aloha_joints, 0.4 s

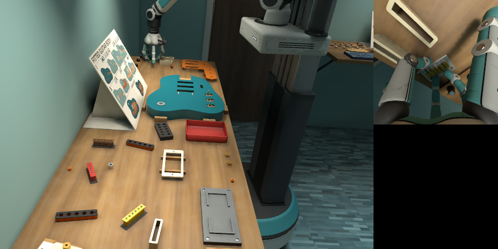R joints 42 72 61 0 47 -24, 561 -448 18, 0 0 -100, 95 -30 0, 37, tips 0 -26 147, 111 -36 130, 16 22 146, -16 22 146, -110 -36 131. Torso joints 830. Base. Camera 602 1373 600, -13 -86 -49, -99 11 7
[0.731, 1.262, 1.061, 0.003, 0.814, -0.427, 0.24, 0.000, -0.026, 0.147, 0.111, -0.036, 0.130, 0.016, 0.022, 0.146, -0.016, 0.022, 0.146, -0.110, -0.036, 0.131, 0.830, 0.000, 0.000, 0.000]

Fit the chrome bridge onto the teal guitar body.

[0.731, 1.256, 1.063, 0.002, 0.820, -0.426, 0.11, 0.000, -0.012, 0.139, 0.102, -0.033, 0.138, 0.009, 0.012, 0.141, -0.009, 0.012, 0.141, -0.103, -0.033, 0.138, 0.830, 0.000, 0.000, 0.000]
